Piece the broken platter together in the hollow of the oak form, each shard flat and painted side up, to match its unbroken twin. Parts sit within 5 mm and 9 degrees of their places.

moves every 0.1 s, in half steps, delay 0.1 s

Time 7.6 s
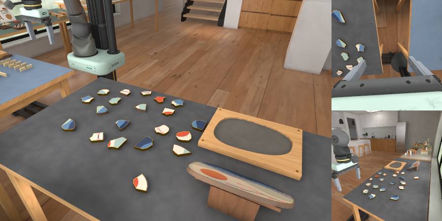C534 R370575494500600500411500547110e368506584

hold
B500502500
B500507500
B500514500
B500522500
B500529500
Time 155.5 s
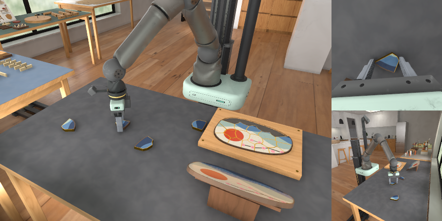C534 R457637429500600500489500599063e518525470

R500484500500500500490
R504470500
R517452497500496500500
R545446494500490500500
R584450491500482500500
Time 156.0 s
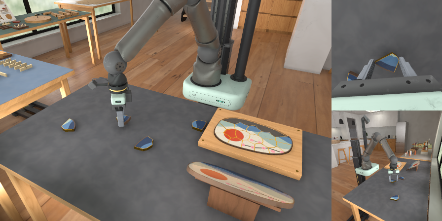C534 R460629429500600500487500599063e520522472

R612462488502476499500
R626478484502472499500
R631492484502472499500
R632496485500472500500
R629498485499472498500
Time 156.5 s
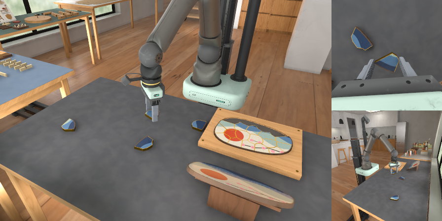C534 R496622425499600500461500592063e540509482

R629500485499472498500
R631500484502472499500
R633500484500470500500
R631500484500470500500
R629500485500472500500
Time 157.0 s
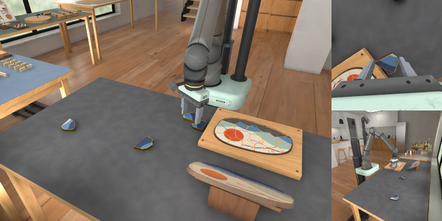C534 R531622420499600500437500578063e551506487

R631500484501472497500
R632500485501472497500
R631500484500472500500
R631500484500472500500
R631500484500470500500
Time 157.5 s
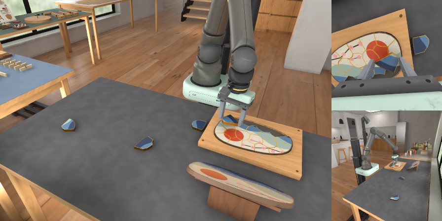C534 R564623417500600500420500560063e559506487

R632500485499470498500
R629506485499472498500
R622512484500474500500
R602520487500478500500
R572530491499484498500
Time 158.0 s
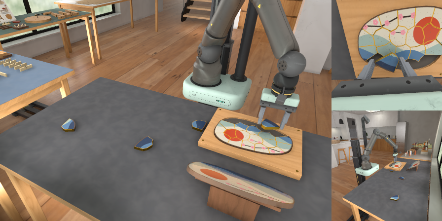C534 R598625412499600500407499537063e570510480

R540528497499492498500
R515514498
hold
hold
R500500500
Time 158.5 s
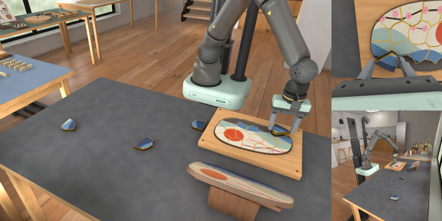C534 R606629412500600500405500532063e574514475

R501502502
R501506502
R498510501500502500500
R500512500
R499508498
R498504497
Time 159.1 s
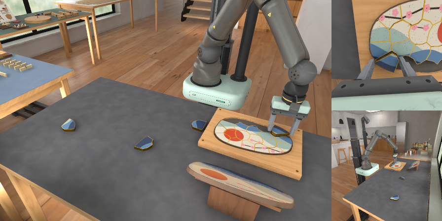C534 R606631412500600500406500533063e575515474

R498502497
R499504498
R500504500
hold
R500502500
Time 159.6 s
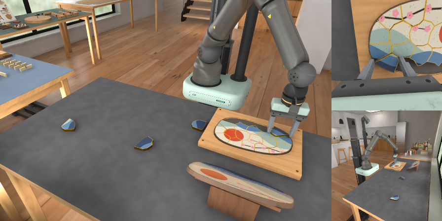C534 R606632411500600500406500533063e575515474

hold
hold
hold
R500500500500500500510
R500500500500500500507
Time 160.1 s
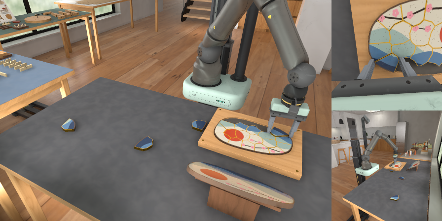C534 R606632411500600500406500533067e575515473

hold
hold
R500492500
R500482500
R489472502500506500500
R470468509500518500500
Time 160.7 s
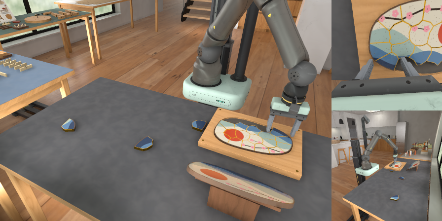C534 R606630411500600500406500534070e574514475

R442470517500538500500
R411476524500556500500
R391486529502570499503
R382494532502576499500
R378498534501578502504
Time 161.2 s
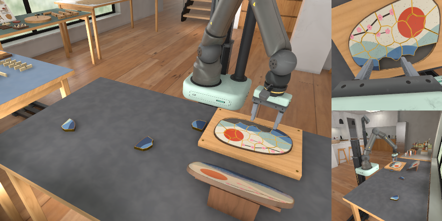C534 R584624417501600500432501574070e566507486

R378498534501578502500
R378500534500578500505
R378504534500578500500
R382508532501574502500
R388514531501570502500
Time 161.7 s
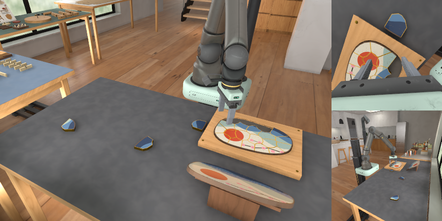C534 R550624427501600500500500600075e558504493

R408524526500560500500
R436534518500540500500
R466528509501522502500
R488514503
hold
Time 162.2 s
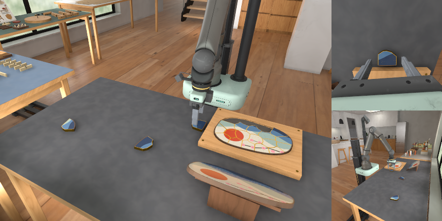C534 R532630432500600500540500592075e555505489

R500500500
hold
hold
R500516500500500500497
R501532502
R501534502
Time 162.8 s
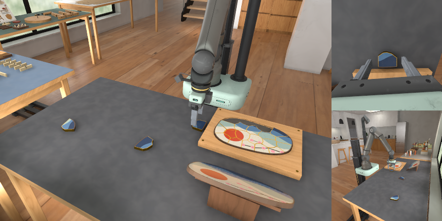C534 R532632432500600500540500592073e555506488

R500526500
R500514500
R500504500500500500460
R500500500500500500460
R500500500500500500490
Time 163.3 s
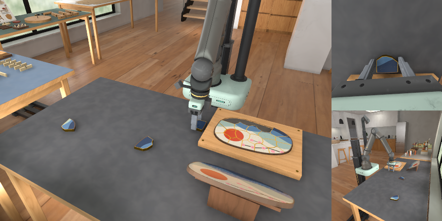C534 R532638432500600500540500592056e554508483

R500500500500500500490
R500498500500500500490
R500490500
R503478498
R514464496500492500500
R532452495500478500500
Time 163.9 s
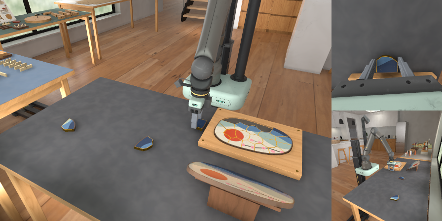C534 R532635432500600500540500592056e555507485

R565454488500456500500
R598464480500436500500
R616478476500424500500
R624488476499420498500
R625496475499418498500
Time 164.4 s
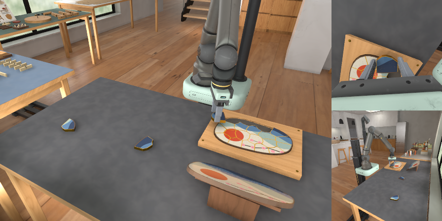C534 R553625428499600500495500600056e559504493

R624502476500420500500
R620506478500422500500e539514472
R613510478502428499500
R587516482502444499500
R558522488499460498500
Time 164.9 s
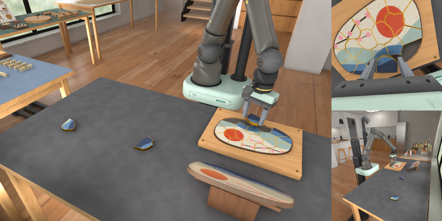C534 R586626421499600500428499569056e568507487

R529514494499480498500
hold
R500500500
hold
hold
